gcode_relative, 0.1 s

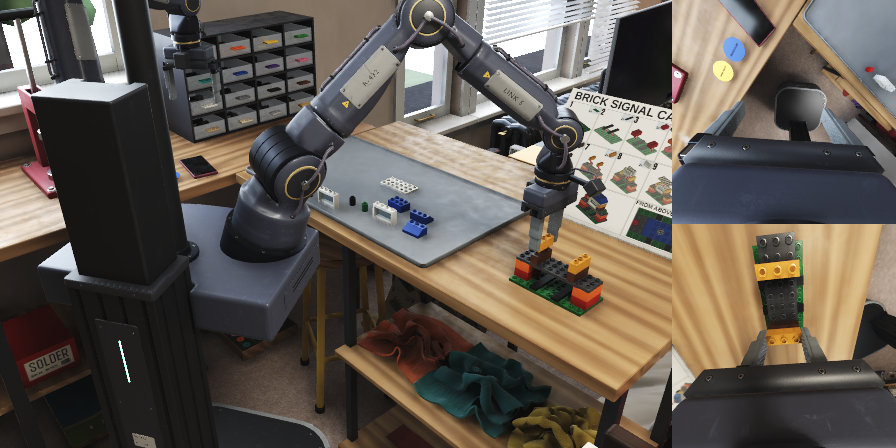R 227 -658 97, 0 0 -100, -82 57 0, 46. L 433 186 269, 0 0 -100, 0 -100 0, 110. Base. Camera -863 -585 700, 84 27 -48, 29 -96 -3

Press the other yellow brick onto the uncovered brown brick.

T1 G91 G1 X0.1 Y0.1 Z-1.0 A0.0 B0.0 C0.0 S36.8
